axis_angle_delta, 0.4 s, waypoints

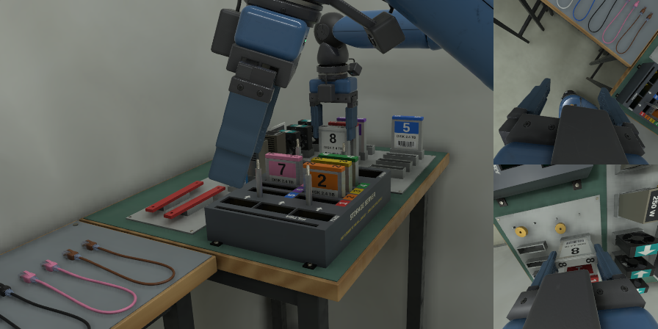R 621 -284 87, -1 0 -100, 100 0 -1, 70. L 424 369 237, 31 14 -94, 41 -91 0, 94. Base. Camera 181 714 352, 54 -79 -29, -83 -55 -7

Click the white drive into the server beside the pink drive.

right position: -0.1 1.4 5.8; rotation: -0.16 -0.98 0.13 0.1; gripper: 6.0
left position: 0.0 0.0 0.0
base: 0.0 0.0 0.0
